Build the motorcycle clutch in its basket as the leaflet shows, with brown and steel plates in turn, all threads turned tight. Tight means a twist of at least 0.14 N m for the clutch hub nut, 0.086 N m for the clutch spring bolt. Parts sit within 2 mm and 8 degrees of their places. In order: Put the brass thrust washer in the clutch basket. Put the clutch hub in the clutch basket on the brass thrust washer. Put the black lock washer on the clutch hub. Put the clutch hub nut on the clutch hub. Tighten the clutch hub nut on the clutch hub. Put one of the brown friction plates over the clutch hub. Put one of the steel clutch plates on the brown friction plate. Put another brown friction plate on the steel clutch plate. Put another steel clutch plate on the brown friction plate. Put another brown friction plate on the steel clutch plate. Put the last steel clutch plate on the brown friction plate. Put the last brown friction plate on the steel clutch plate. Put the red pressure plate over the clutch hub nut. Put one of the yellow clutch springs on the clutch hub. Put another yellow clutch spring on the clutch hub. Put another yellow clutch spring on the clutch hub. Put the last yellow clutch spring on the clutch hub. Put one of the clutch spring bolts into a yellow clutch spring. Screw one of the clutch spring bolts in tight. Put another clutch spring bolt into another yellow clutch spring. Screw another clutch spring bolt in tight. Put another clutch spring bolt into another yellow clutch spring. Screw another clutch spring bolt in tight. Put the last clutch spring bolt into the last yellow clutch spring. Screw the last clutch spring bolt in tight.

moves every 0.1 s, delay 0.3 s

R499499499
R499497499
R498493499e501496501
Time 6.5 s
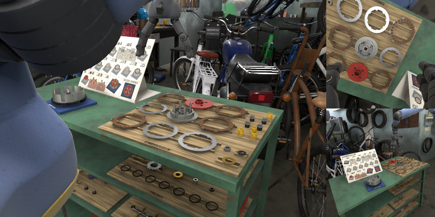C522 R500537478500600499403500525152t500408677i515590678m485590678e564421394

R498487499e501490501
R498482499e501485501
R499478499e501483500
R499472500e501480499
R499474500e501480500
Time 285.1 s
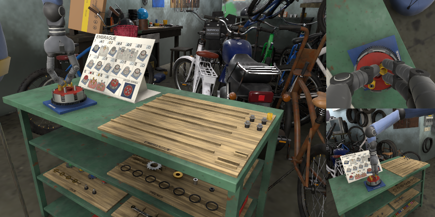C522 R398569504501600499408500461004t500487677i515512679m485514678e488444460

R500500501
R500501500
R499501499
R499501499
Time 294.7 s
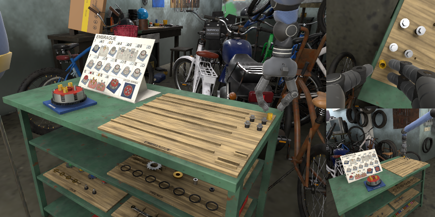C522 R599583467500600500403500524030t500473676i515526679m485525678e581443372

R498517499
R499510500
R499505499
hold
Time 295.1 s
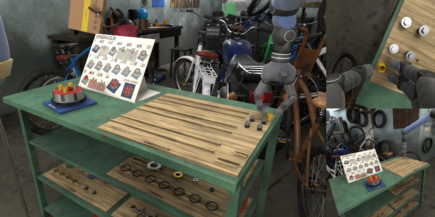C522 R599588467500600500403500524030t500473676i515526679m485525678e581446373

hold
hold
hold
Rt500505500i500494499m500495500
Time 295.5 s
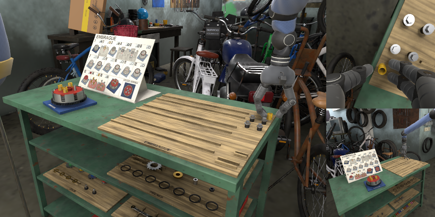C522 R599590467500600500403500524030t500473676i515526679m485525678e580448374

hold
Rt500505500i500494500m500495500
Rt500505500i500495500m500495500
Rt500505500i500495500m500495500
Rt500505500i500495500m500495500
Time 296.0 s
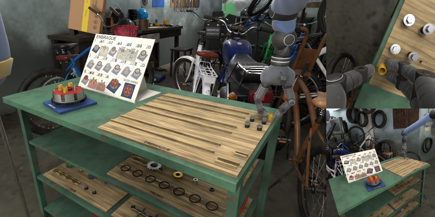C522 R599590467500600500403500524022t500477676i515521678m485522678e580448374

Rt500505500i500495500m500495500
Rt500505500i500495500m500495500
Rt500500501i500495500m500498500
Rt500501499i500499499
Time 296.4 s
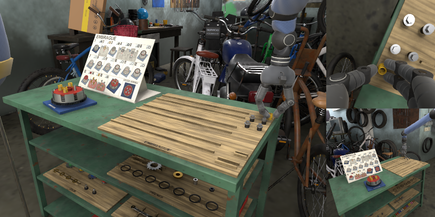C522 R599590467500600500403500524011t500483676i515515678m485516678e580448374

Rt500504498i500498499m500496498
Rt500508497i500497498m500494498
Rt500508497i500495498m500494497
hold
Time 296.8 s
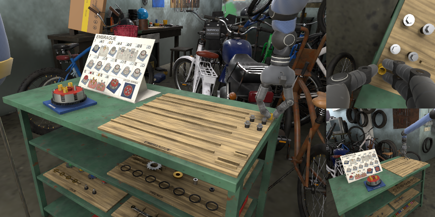C522 R599590467500600500403500524008t500483677i515513678m485515679e580448374

Rm500494497
Ri500495498m500495499
R498496500
R498492500
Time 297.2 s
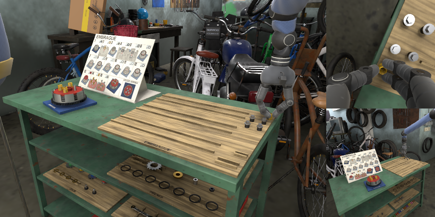C522 R599590467500600500403500524004t500486676i515512678m485513677e580448374

R499486499
R499481499
R499480499
R498483499
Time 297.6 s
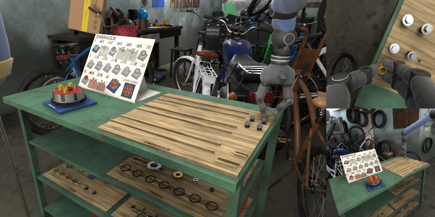C522 R599588467500600500403500524004t500486676i515512678m485513678e580447374

R498488499
hold
R499497500
hold
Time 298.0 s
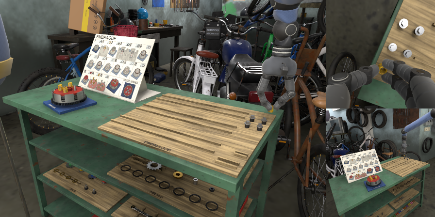C522 R599582467500600500403500524004t500486676i515512678m485513678e581444371

hold
R490491501
R480484503
R466482507500494500500e498493506
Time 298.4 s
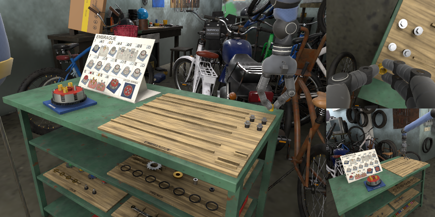C522 R599581467500600500403500524004t500486676i515512678m485513678e581444371

R455486509500487500500e496491511
R445489512500481500500
R438490514500479500500
R435492514499478500500e491495523
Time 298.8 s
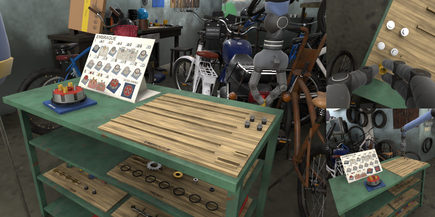C522 R589576469500600500402500519004t500486676i515512678m485513678e581442371

R434493514500478500500e489494526
R435494514500478500500e486494530
R435494513500478501500e485496531
R435495513499478501500e484498532
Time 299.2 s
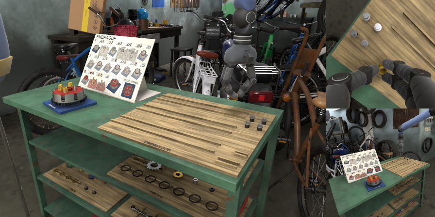C522 R564573475501600500401500488004t500486676i515512678m485513678e579438378

R434495514500478501500e481497535
R434497514500478500500e480498535
R435496514500478500500e477498537
R434497513500478501500e475498537
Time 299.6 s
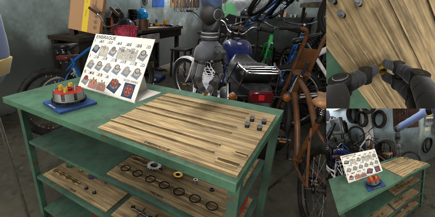C522 R537571481500600500410500457004t500486676i515512678m485513678e573435390

R434497514500478501500e472499539
R435496514500478500500e470499539
R434496514500478500500e468498539
R434498513500478500500e464498539
